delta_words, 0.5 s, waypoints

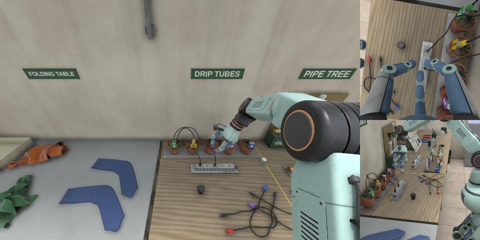R 185 506 469, -44 90 -4, 32 20 93, 21, tips 0 -18 147, 16 9 147, -16 9 147. Base. Camera 1550, 0 58 82, 100 0 0

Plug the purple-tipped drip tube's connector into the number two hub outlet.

R right 94 down 35 near 60 tipnear 12 cw 30 tipleft 9 close 1t500500500i500500500m500501500 B500500500
